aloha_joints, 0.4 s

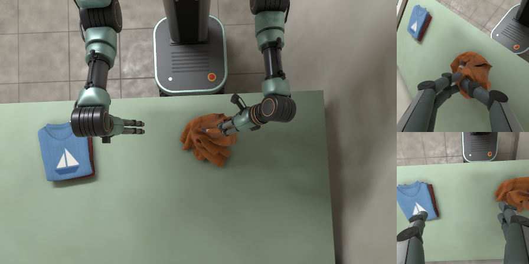R joints 16 -2 99 -2 -115 -90, 488 -228 267, 0 0 -100, 0 100 0, 126, tips 0 -75 146, 12 74 147, -12 74 147. L joints 9 -1 91 30 -93 -50, 485 108 202, 8 -52 -85, -57 68 -47, 0, tips 0 4 142, 12 -8 145, -12 -9 145. Torso joints 945. Base. Camera 568 10 1215, -6 1 -100, 5 100 1
[0.149, -0.025, 1.583, 0.519, -1.626, -0.881, 0.00, 0.000, 0.004, 0.142, 0.012, -0.008, 0.145, -0.012, -0.009, 0.145, 0.280, -0.034, 1.733, -0.036, -2.012, -1.577, 1.00, 0.000, -0.075, 0.146, 0.012, 0.074, 0.147, -0.012, 0.074, 0.147, 0.945, 0.000, 0.000, 0.000]

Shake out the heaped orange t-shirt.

[0.124, -0.031, 1.706, 0.575, -1.651, -0.622, 0.00, 0.000, -0.011, 0.132, 0.012, 0.006, 0.138, -0.012, 0.005, 0.138, 0.280, -0.034, 1.733, -0.036, -2.012, -1.577, 1.00, 0.000, -0.075, 0.146, 0.012, 0.074, 0.147, -0.012, 0.074, 0.147, 0.945, 0.000, 0.000, 0.000]
